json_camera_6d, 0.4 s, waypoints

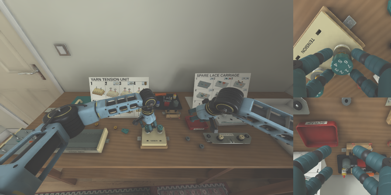R 266 104 519, 0 42 91, -100 0 0, 30, tips 19 -23 131, 19 23 131, -19 23 131, -19 -23 131. L 5 171 573, 0 76 65, -67 -48 56, 26, tips 18 21 131, 19 -21 131, -19 -21 131, -19 20 131. Base. Head 0 40. Camera 598, 0 -76 -65
{"right": {"position": [0.266, 0.104, 0.519], "rotation": [0.001, 0.908, -0.420, -1.000, 0.003, 0.003], "gripper": 0.030, "thumb": [0.019, -0.023, 0.131], "index": [0.019, 0.023, 0.131], "middle": [-0.019, 0.023, 0.131], "ring": [-0.019, -0.023, 0.131]}, "left": {"position": [0.005, 0.171, 0.573], "rotation": [-0.742, 0.436, -0.509, -0.670, -0.482, 0.564], "gripper": 0.026, "thumb": [0.018, 0.021, 0.131], "index": [0.019, -0.021, 0.131], "middle": [-0.019, -0.021, 0.131], "ring": [-0.019, 0.020, 0.131]}, "base": [0.000, 0.000, 0.000], "head": [0.000, 0.699]}

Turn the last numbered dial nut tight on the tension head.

{"right": {"position": [0.266, 0.104, 0.519], "rotation": [0.001, 0.908, -0.420, -1.000, 0.003, 0.003], "gripper": 0.030, "thumb": [0.018, -0.022, 0.130], "index": [0.019, 0.024, 0.131], "middle": [-0.019, 0.023, 0.131], "ring": [-0.019, -0.023, 0.131]}, "left": {"position": [0.005, 0.171, 0.573], "rotation": [0.067, 0.648, -0.759, -0.998, 0.042, -0.052], "gripper": 0.026, "thumb": [0.018, 0.020, 0.131], "index": [0.019, -0.022, 0.131], "middle": [-0.019, -0.020, 0.131], "ring": [-0.019, 0.021, 0.131]}, "base": [0.000, 0.000, 0.000], "head": [-0.001, 0.699]}
